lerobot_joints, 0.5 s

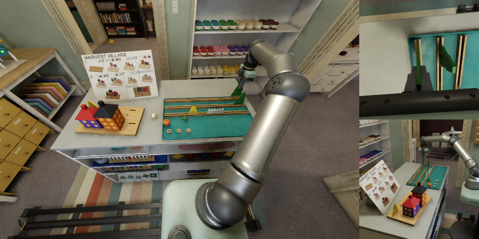R joints 40 48 35 57 -26 82 78, 640 -259 122, 0 0 -100, -100 -2 0, 6. Torso joints 484. Base. Head -2 51. Camera 8 148 589, 62 -2 -78, -3 -100 0
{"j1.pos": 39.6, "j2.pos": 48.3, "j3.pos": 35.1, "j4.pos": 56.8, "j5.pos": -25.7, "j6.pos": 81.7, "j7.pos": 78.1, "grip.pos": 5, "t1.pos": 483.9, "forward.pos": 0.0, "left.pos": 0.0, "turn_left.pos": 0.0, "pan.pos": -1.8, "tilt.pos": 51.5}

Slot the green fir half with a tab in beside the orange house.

{"j1.pos": 38.6, "j2.pos": 36.8, "j3.pos": 38.8, "j4.pos": 72.0, "j5.pos": -22.5, "j6.pos": 78.6, "j7.pos": 88.3, "grip.pos": 0, "t1.pos": 484.4, "forward.pos": 0.0, "left.pos": 0.1, "turn_left.pos": 0.0, "pan.pos": -1.8, "tilt.pos": 51.5}
